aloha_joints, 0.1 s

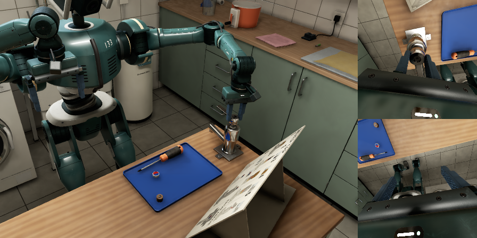R joints 126 51 -89 111 -57 108 -114, 351 -207 366, 0 0 -100, 0 -100 0, 110. L joints 104 59 -104 87 -82 88 4, 499 361 172, 1 -1 -100, -40 -92 1, 35. Torso joints 408. Base. Camera 1101 -419 821, -63 53 -57, 62 78 5
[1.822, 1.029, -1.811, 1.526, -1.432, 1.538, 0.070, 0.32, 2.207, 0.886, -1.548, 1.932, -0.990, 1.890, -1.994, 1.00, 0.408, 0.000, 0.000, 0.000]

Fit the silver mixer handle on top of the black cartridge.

[1.797, 1.029, -1.817, 1.523, -1.442, 1.511, 0.076, 0.00, 2.205, 0.881, -1.549, 1.927, -0.992, 1.889, -1.995, 1.00, 0.408, 0.000, 0.000, 0.000]
